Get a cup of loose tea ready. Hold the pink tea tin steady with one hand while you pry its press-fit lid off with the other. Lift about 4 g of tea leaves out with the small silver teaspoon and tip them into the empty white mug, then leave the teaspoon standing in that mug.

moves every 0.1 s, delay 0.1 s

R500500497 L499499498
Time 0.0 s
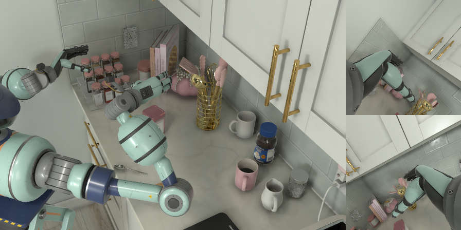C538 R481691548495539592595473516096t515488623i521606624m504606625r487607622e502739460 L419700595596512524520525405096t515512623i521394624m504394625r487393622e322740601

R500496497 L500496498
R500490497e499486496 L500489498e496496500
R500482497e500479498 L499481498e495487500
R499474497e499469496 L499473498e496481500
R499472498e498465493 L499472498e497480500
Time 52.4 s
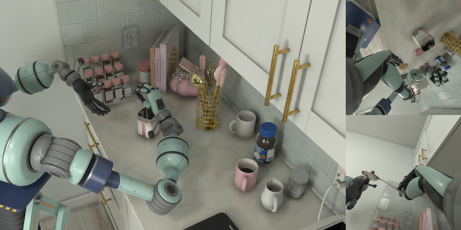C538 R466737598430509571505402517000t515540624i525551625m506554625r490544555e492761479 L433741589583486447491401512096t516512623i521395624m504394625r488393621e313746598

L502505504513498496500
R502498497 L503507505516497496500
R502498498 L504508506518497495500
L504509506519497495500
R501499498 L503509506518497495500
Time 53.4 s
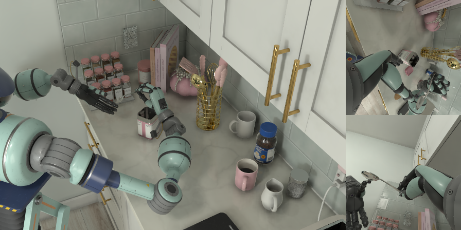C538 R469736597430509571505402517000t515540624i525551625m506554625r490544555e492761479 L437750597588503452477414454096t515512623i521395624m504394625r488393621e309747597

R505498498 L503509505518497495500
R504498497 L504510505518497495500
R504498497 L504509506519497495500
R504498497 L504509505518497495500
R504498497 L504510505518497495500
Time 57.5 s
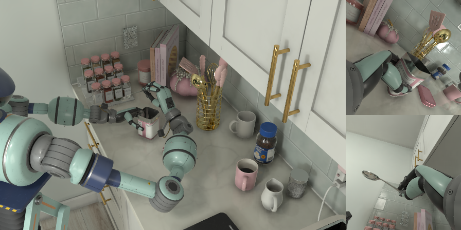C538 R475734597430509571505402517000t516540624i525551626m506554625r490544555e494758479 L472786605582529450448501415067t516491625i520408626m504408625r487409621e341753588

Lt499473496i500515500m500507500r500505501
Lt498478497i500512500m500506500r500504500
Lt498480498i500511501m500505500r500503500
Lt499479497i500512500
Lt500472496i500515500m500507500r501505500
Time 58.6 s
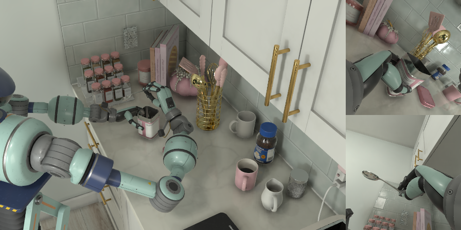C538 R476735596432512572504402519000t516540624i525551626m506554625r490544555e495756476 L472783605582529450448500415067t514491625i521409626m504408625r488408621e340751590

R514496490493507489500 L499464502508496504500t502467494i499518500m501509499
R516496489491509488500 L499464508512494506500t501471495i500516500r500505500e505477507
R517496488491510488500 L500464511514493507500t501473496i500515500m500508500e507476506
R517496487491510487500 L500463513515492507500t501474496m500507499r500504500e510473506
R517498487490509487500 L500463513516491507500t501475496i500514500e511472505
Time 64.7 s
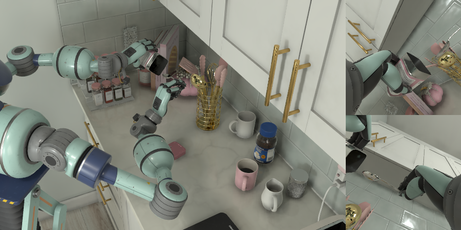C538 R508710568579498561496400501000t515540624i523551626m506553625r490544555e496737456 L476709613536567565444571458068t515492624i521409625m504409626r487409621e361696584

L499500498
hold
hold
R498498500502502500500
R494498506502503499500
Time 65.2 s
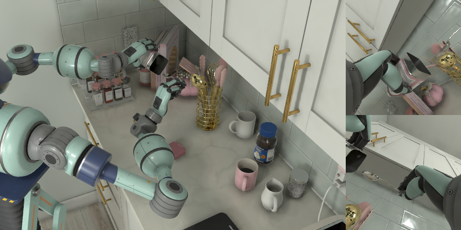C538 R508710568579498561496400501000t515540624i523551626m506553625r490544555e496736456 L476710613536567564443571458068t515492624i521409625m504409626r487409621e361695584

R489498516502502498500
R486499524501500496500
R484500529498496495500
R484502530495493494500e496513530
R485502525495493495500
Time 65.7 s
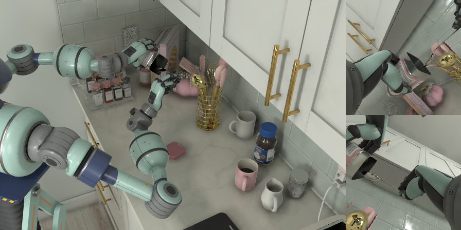C538 R503710578579494560492400500000t515540624i523551626m506553625r490544555e492751468 L476710613536567564443571458068t515492624i521409625m504409626r487409621e361695584

R487502521496494497500
R487502518498496499500
R487502516500498500500
R488502514502499502500
R489503513503500503500
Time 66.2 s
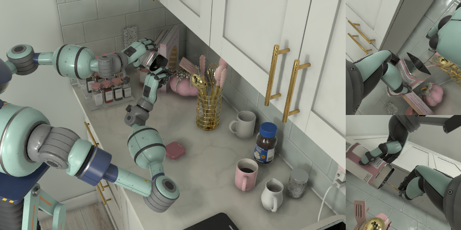C538 R495711592574493567487401504000t515540624i523551626m506553625r490544555e488757480 L476710613536567565443571458068t515492624i521409625m504409626r487409621e361695584

R490504511505500505500
R490505510507500506500
R491504509509499508500 Lm499509499
R492503508510499509500e481515531
R495499504510500510500e483511529
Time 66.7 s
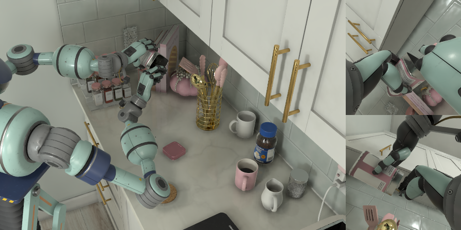C538 R491714598574494567497400495000t515540624i523551626m506553625r490544555e481764489 L476710613536567565443571458068t515492624i521409625m504409625r487409621e361695584

R498494500510501510500
R502492493508501508500
R505495487505502505500
R510497480502503502500
R514498475501504500500
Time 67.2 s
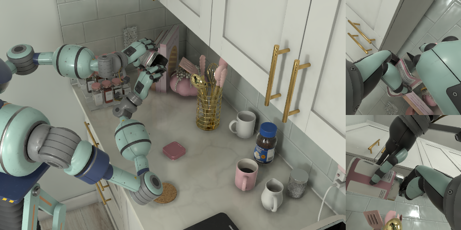C538 R491713597576495565511403480000t515540624i523551626m506553625r490544555e476769495 L476710613536567565443571458068t515492624i521409625m503409625r487409621e361695584

R515498472500504500500
R515498472499504500500
R515498472499504499500e509492484
R515499472499504499500e509491484
R515499473500504499500e508492485
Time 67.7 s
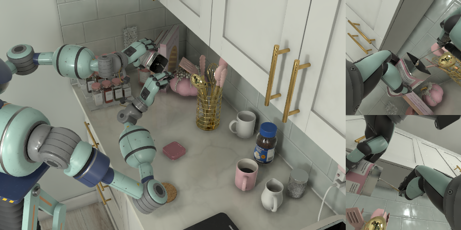C538 R499712584580495560510403480000t515540624i523551626m506553625r490544555e481766483 L476710613536567564443571458068t515492624i521409625m503409625r487409621e361695584

R514499474500504500500
R512499478500504500500
R508499484500503500500
R504499490
hold
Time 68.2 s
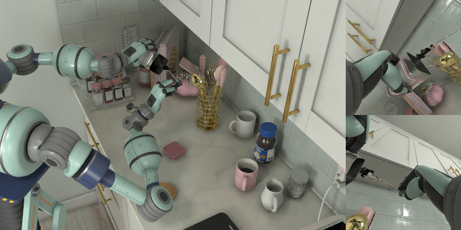C538 R505712573583495555508402480000t515540624i523551626m506553625r490544555e485761471 L476710613536567565443571458068t515492624i521409625m503409625r487409621e361695584

hold
hold
hold
hold
Rt503520492i498490496m499491496
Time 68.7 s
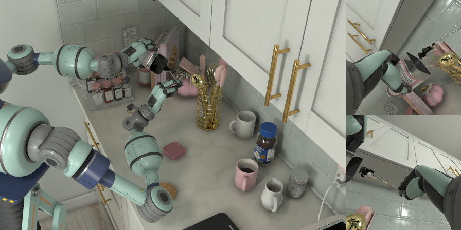C538 R506712572583495555508402480000t515540624i523551626m506553625r490544555e485761471 L476710613536567565443571458068t515492624i521409625m503409625r487409621e361695584

R502499495
R505499492
R512500488500501500500
R520502486500502500500
R530504488500503500500e506491496
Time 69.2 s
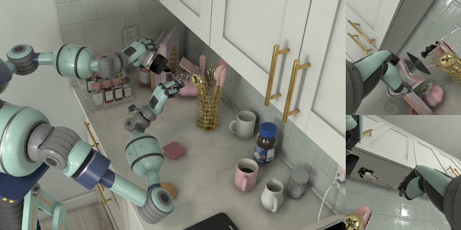C538 R509712570584495554507402480000t515540624i525551626m506554626r490544555e487758466 L476710613536567565443571458068t515492624i521409625m503409625r487409621e361695584

R539507491499505500500e506492500
R547509492499506500500e504494504
R552510492500506500500e503497507
R554510492500507500500e503498511
R553510491499507500500
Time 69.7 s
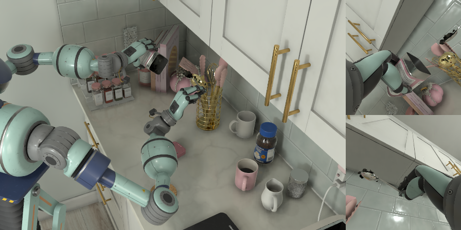C538 R529715566588495548505402480000t515540624i525551626m506554626r490544555e489753463 L476709613536567565443571458068t515492624i521409625m503409625r487409621e361695584

R552509491499507500500
R553510492500507501500
R552512494500507501500
R550514497499508500500
R544520504499510500500
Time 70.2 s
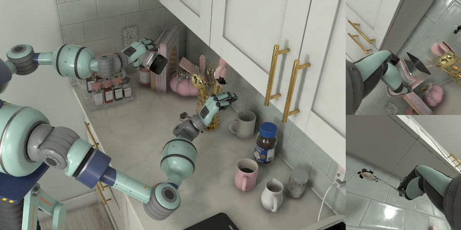C538 R558721563593496537503402480000t515540624i525551626m506554626r490544555e491752467 L476710613536567565443571458068t515492624i521409625m503409625r487409621e361695584

R534526512499512500500
R522530520499513500500
R513532524499513500500
R506528523499512501500
R502524519498510501500
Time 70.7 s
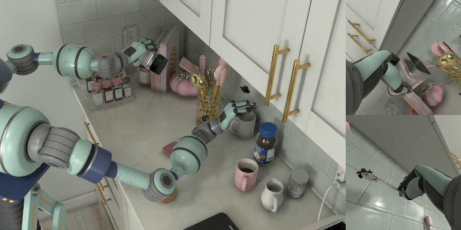C538 R576738570599496514499402482000t515540624i525551626m506554626r490544555e485758497 L476710613536567565443571458068t515492624i521409625m503409625r487409621e361695584

R501521515498509501500
R498522511495509504500
R496523508492509508500
R494523503489508510500
R493520501488507511500
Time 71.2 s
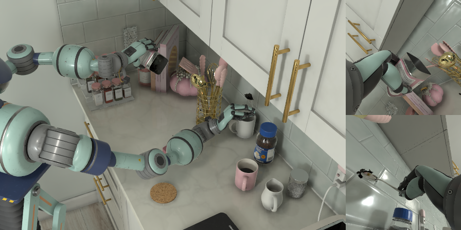C538 R577751578600504497504400492000t515540624i525551626m506554626r490544555e479756513 L476710613536567565443571458068t515492624i521409625m503409625r487409621e361695584

R494517499485505511500
R495511500484503509500
R497506501482502506500
R498502504482500504500
R499499505482498502500t504519492i497491496m499490494
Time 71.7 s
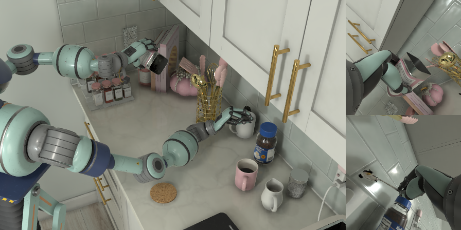C538 R576759580598516487519404520000t515540624i525551626m506554626r490544555e479760509 L476710613536567565443571458068t515492624i521409625m503409625r487409621e361695584

R499498506482496501500
R499497507482493499500
R500496508483491498500
R501496507484491498500
R500496508484490498500
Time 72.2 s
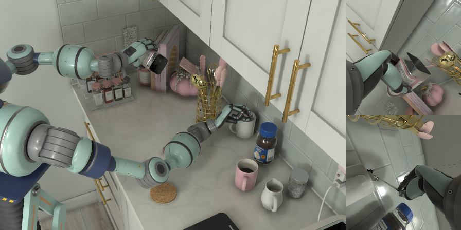C538 R577758585599513491515414548000t515539624i524551626m506553625r490544555e482759504 L476710613536567565443571458068t515492624i521409625m503409625r487409621e361695584

R500495509484489497500
R501495508484490497500
R501495508484490498500
R500495509484490498500
R500494509484489497500
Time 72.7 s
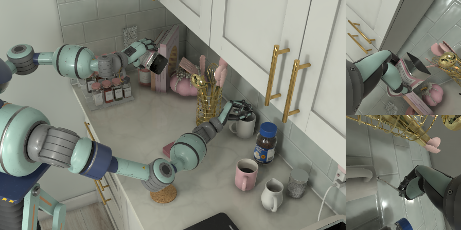C538 R578756591600508506501432573000t515539624i524551626m506553625r490544555e487755497 L476710613536567565443571458068t515492624i521409625m503409625r487409621e361695584

R500494508484489497500
R500495507484490498500
R499495508484490498500m500491496
R499494509484489497500
R498493508484489497500
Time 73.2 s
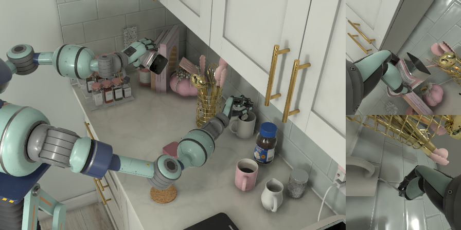C538 R579755598597507522483456588000t516539624i524551626m506553625r490544555e492748494 L476710613536567565443571458068t515492624i521409625m503409625r487409621e361695584

R497494507485490498500
R497495506487491499500
R496495505489493499500
R496496502491495499500
R494498500494496500500
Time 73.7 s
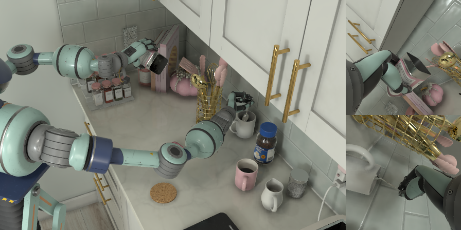C538 R581753605592510537465482592000t516540624i525551626m507553625r490544555e497734497 L476710613536567565443571458068t515492624i521409625m503409625r487409621e361695584

R495497498496498500500
hold
hold
hold
hold
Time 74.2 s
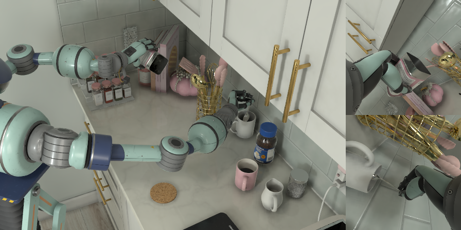C538 R581752606591512539463486592000t516540624i525551626m507553625r490544555e498730497 L476710613536567565443571458068t515492624i521409625m503409625r487409621e361695584

hold
Rm498490494
R492499496
R491499496
Rm499492496
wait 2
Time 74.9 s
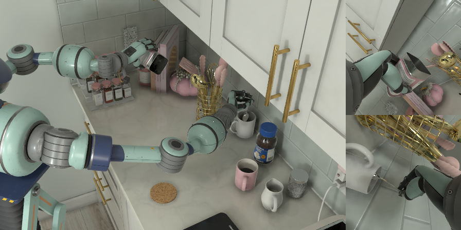C538 R581752606591512539463486592000t516539624i525552626m506553625r490544555e498731497 L476710613536567565443571458068t515492624i521409625m503409625r487409621e361695584

R494497496502499501500 L499498498501500501500
R494494494504499502500 L499497497503500502500
R496489489508498503500 L500495497507500505500
R495486486512496504500 L500493496510500507500
R494479482515495505500 L500493496510500507500
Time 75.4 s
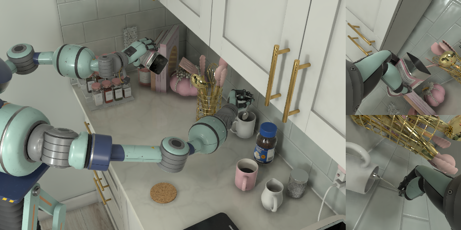C538 R581750605590512541462480590000t516539624i525552626m506553625r490544555e499730495 L476709613534565568441571461068t515492624i521409625m503409625r487409621e362694584

R492474477516495507500 L499494496507500505500
R486468471516495508500 L499496498504500503500
R479463467515495508500
R474461465513495508500 L498501498498500498500
R472461464511496509500 L498502498494500495500
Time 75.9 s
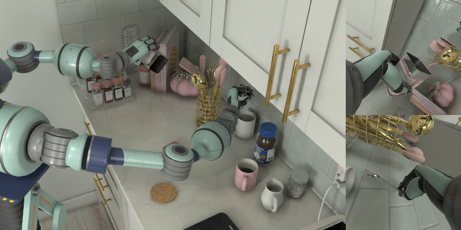C538 R576736594585509552458452577000t516539624i525552626m506553625r490544555e502724479 L476707613529560574435569469068t515492624i521409625m503409625r487409621e363691582

R470462464510496509500 L498504499491500493500
R468463466511496508500 L497505500491500493500
R464465468513497509500 L497504500492500494500
R460470471515498509500 L498502499495500496500
R458476476517499509500 L499500498
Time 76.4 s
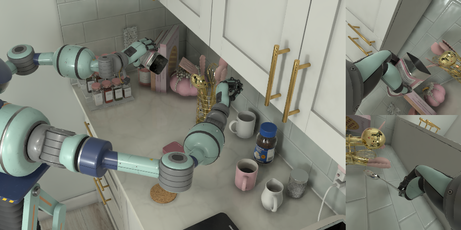C538 R560717577579511560462432563000t516539624i525552626m506553625r490544555e501709455 L476709613535567566443571459068t515492624i521409625m503409625r487409621e361696584

R457483482518500509500
R458490488518501508500t502519492i497490496 L499499499500500500500
R457495492518502508500
R457497495518503508500
R457498496518503508500
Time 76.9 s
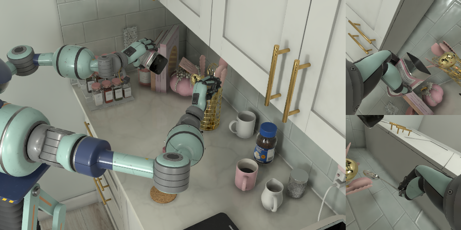C538 R538709569578505562475411538000t515539624i525551626m506553625r490544555e499703448 L476709613536567565444571458068t515492624i521409625m503409625r487409621e361696584

R457499496519503507500
R457500496519503507500
R457500497518504507500
R457499500517503507500
R461499513511501504500e503540547
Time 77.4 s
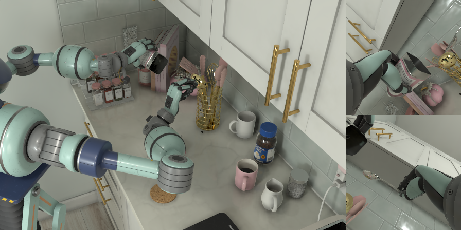C538 R517709567581496558490401508000t515539624i525551626m506553625r490544555e501713457 L476709613536567565444571458068t515492624i521409625m503409625r487409621e361696584

R468500525504498501500 L499499498
R476500532498495497500
R482503532495492495500
R485503529495492494500
R485503525496493496500
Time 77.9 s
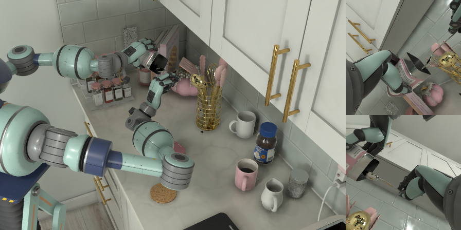C538 R502710580579494562491400502000t515539624i525551626m506553625r490544555e502726473 L476710613536567565444571458068t515492624i521409625m503409625r487409621e361696584

R486502520498496498500
R487502518
R487502516501499501500
R488502514503499503500
R489503512505499505500e492515531
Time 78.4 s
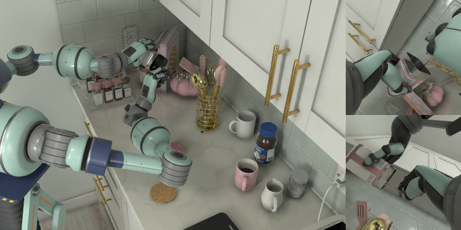C538 R495712592574493567487401504000t515539624i525551626m506553625r490544555e500732483 L476710613536567565444571458068t515492624i521409625m503409625r487409621e361696584

R490505510506500506500
R491505509508500507500
R492505509509500509500
R494500506510500510500i496489495m500492496
R497495501511500510500
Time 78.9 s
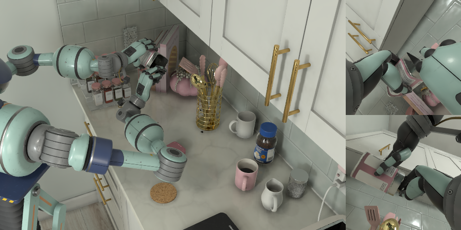C538 R490714599575494566499400492000t515539624i525551626m506553625r490544555e496739494 L476710613536567565444571458068t515492624i521409625m503409625r487409621e361696584

R501492495509501508500
R504494489506502506500
R509495481503503503500
R513497475501503501500
R515498473499504499500e507492485
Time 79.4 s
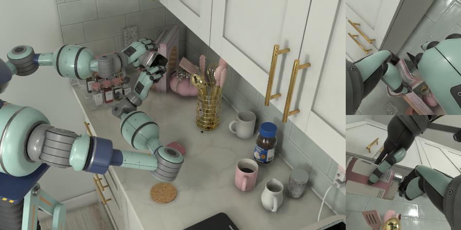C538 R492712596577495564511403479000t515539624i524550625m506553625r490544555e494742497 L476710613536567565444571458068t515492624i521409625m503409625r487409621e361696584

R515499472499504499500e507491484
R515499472500504499500e505492485
R514499472500504500500t504520492i497491496m499491495
R514498472499505500500
R514499473499504499500
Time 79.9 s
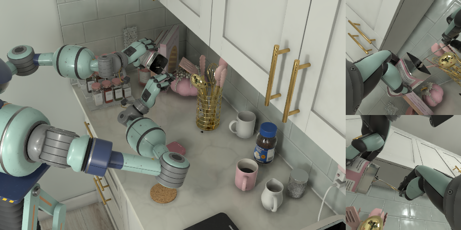C538 R500712582581495559509403480000t515539624i523550625m506553625r490544555e499736484 L476709613536567565444571458068t515492624i521409625m503409625r487409621e361696584

R512499478500504499500
R508499484
R504499491
R501499496500501500500
hold
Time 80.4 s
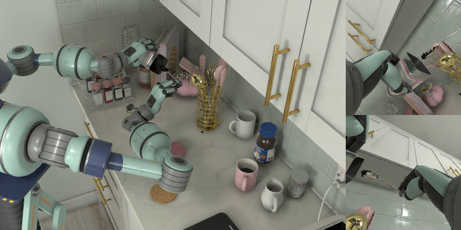C538 R505712573583495555507402480000t515539624i523551625m506553625r490544555e500731475 L476710613536567565444571458068t515492624i521409625m503409625r487409621e361696584

hold
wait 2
R500499498
L499498497
R501499498
R500499498
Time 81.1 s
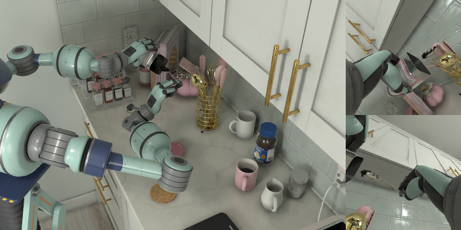C538 R505712573584495555507402480000t515539624i523551625m506553625r490544555e500731475 L476709613536567565444571458068t515492624i521409625m503409625r487409621e361696584

hold
hold
R501500496501500501500
R504501493502500501500
R509503489503500502500
R515504487504501503500
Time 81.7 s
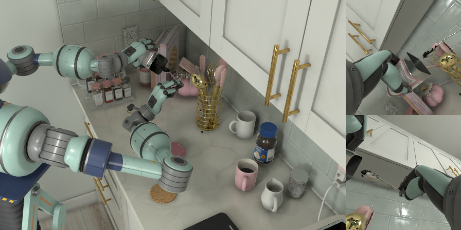C538 R507712571584495554508403478000t515539624i523551625m506553625r490544555e501730473 L476709613536567565444571458068t515492624i521409625m503409625r487409621e361696584

R523505489503502502500
R532507492501504501500
R539508493500505500500
R544508494500505500500
R546509493500505501500e500502506
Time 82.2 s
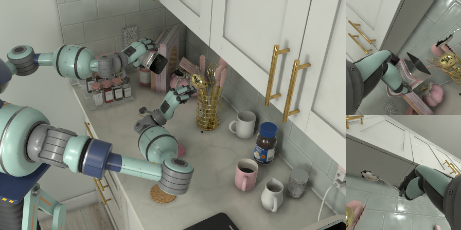C538 R523716567587495550509404475000t515539624i523551625m506553625r490544555e501726468 L476709612536567565444571458068t515492624i521409625m503409625r487409621e361696584

R546509493500506501500e500504509
R546509493500506500500e500506511
R546509493500506500500
R546509493500506501500
R546508494500506501500
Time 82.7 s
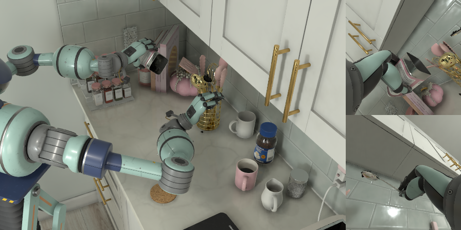C538 R548721564591496541507404474000t515539624i523551625m506553625r490544555e501726469 L476709612536567565444571458068t515492624i521409625m503409625r487409621e361696584

R545511496500506501500
R543514499499507500500
R537520507498510500500
R530525515497512500500
R520530522496513499500
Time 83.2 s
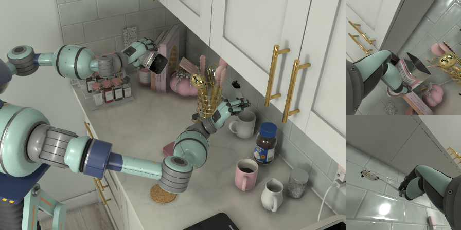C538 R569728564596496529504403474000t515539624i523551625m506553625r490544555e500732476 L476709612536567565444571458068t515492624i521409625m503409625r487409621e361696584

R512530524495514499500
R505528523495513500500
R501523519495511501500
R499521515495510502500t503520492i499491497
R497521510492509505500
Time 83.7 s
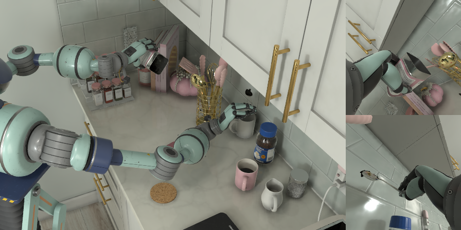C538 R577743574600498507499402482000t515539624i523551625m506553625r490544555e491744503 L476709613536567565444571458068t515492624i521409625m503409625r487409621e361696584

R494522506489508508500 L499499498
R493521502487507511500
R493519500486506511500
R495514500485504509500
R496509502483502507500
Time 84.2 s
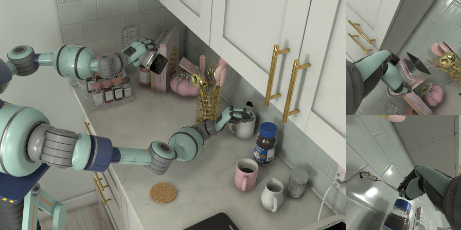C538 R576756578599511492512401501000t515539624i525551626m506553625r490544555e487748510 L476709613536567565444571458068t515492624i521409625m503409625r487409621e361696584

R498503504482501505500
R499500504481499503500e500494509
R499499505482497502500
R500497506482495500500
R500497508483492499500
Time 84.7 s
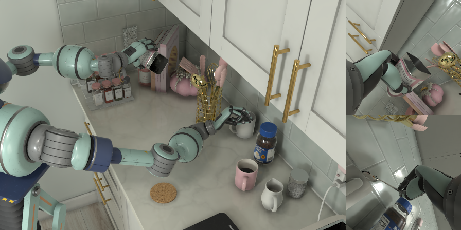C538 R576759582598516487519408533000t515539624i525551626m506553625r490544555e490745506 L476709613536567565444571458068t515492624i521409625m503409625r487409621e361696584

R501496509483491498500
R501496509484490498500
R500496510484489497500
R501495509484489497500
R501495509484490497500
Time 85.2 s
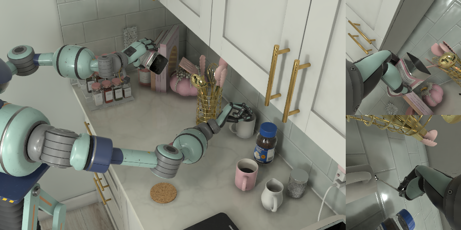C538 R577758588600510498509422562000t515539624i525551626m506553625r490544555e494741500 L476709613536567565444571458068t515492624i521409625m503409625r487409621e361696584

R501494509484490498500
R501495509484490498500
R501495509484489497500
R501495509484489497500
R500494508484490498500
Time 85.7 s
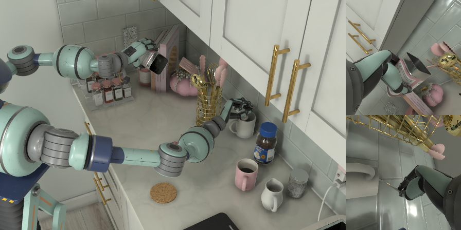C538 R579755596599506516490446584000t515539624i525551626m506553625r490544555e498734495 L476709613536567565444571458068t515492624i521409625m503409625r487409621e361696584

R500494508484490498500
R499494509485490498500
R500493509485490497500
R499494507487491498500t504520492i497491496
R498495505488492498500
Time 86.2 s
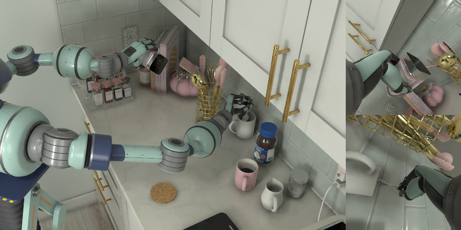C538 R580754602595508530474469592000t515539624i525551626m506553625r490544555e499729495 L476709613536567565444571458068t515492624i521409625m503409625r487409621e361696584

R497496504491493499500
R497496502493495499500
R495497501495497500500
R494497499497498500500
R494498497498499500500
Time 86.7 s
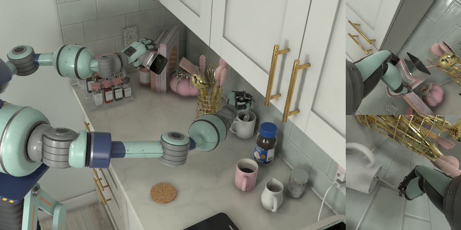C538 R581753605592512538464485592000t515539624i525551626m506553625r490544555e500724498 L476709613536567565444571458068t515492624i521409625m503409625r487409621e361696584

R495498496
hold
hold
hold
hold
